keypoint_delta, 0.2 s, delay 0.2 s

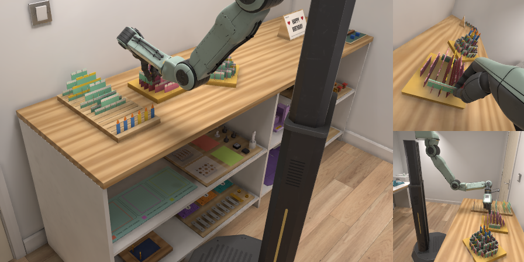R -164 817 1619, -8 99 13, 83 -1 56, 0, tips 20 49 148, 22 65 150, 8 53 77, -14 51 67. Base. Camera 914, 2 56 83, 100 -4 0

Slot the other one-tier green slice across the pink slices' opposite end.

R500531500496499498504499503t502512496i502487495m500499500r500500500 B500500500
